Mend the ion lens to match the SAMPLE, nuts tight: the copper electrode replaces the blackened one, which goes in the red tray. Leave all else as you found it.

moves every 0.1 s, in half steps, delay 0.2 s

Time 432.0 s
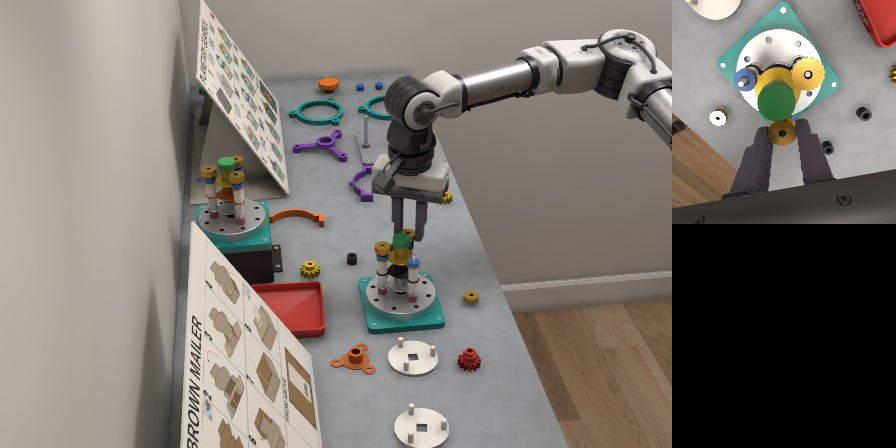C533 R522704557499600500401499512024e607648589

R498500498500426500506
R500500500500476500500
R502500500500540500500
R504500500500588500500
R504500500500614500500
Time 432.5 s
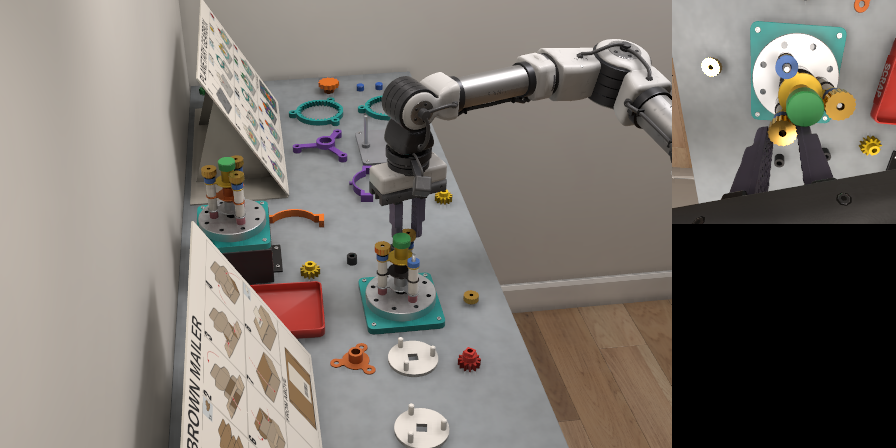C533 R522704556499600500405499470030e606651590

R504500500500620500500
R504500498498620500500
R506500498498620500500
R504500498500620500500
R504500498500612500485
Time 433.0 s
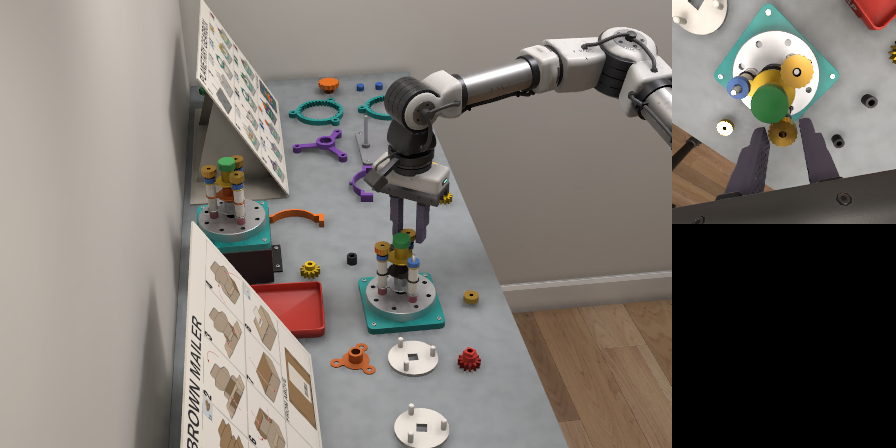C533 R523704556499600499424499565030e608645589

R500500498500574500500
R500500498500522500500
R498500500500458500500
R498500504500410500500
R496500504500386500500
